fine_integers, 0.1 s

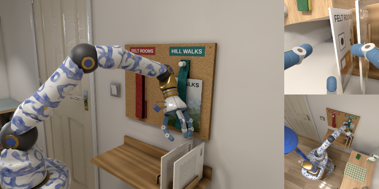R 493 -365 238, -15 -45 -88, 63 64 -43, 68, tips 0 -42 147, 36 21 147, -37 21 147. Base. Camera -174 -738 554, 74 64 -21, 65 -76 0
49336,-36532,23801,10832,28268,-7539,6794,0,-4179,14670,3608,2115,14665,-3661,2119,14676,0,0,0

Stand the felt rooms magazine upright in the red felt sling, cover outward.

50029,-37456,23216,12533,27693,-5678,6831,0,-4192,14694,3634,2137,14670,-3687,2143,14680,4,-2,0
